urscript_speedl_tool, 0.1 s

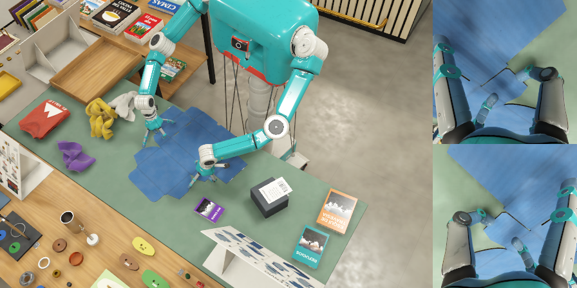R -397 1494 1091, 14 98 -16, 68 -21 -70, 42, tips 0 -30 112, 97 0 108, 0 25 111, -96 0 108. L -177 1493 868, -17 97 16, 68 23 -69, 42, tips 0 31 112, 96 0 109, 0 -25 111, -94 0 111. Base. Camera 1501, -7 82 57, 100 8 0

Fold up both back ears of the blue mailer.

speedl(in_tool([-0.001, 0.005, -0.036, -0.13, 0.03, -0.04]), a=5) # right
rq_move(202) # right
set_thumb([0.000, 0.010, 0.000]) # right
set_index([0.000, 0.000, 0.000]) # right
set_middle([0.000, 0.000, 0.000]) # right
set_ring([0.000, 0.000, 0.000]) # right
speedl(in_tool([-0.009, -0.008, -0.027, 0.15, 0.00, 0.01]), a=5) # left
rq_move(200) # left
set_thumb([0.000, -0.019, -0.009]) # left
set_index([0.000, 0.000, 0.000]) # left
set_middle([0.000, 0.000, 0.000]) # left
set_ring([-0.007, 0.000, -0.010]) # left
set_base([0.000, 0.000, 0.00])
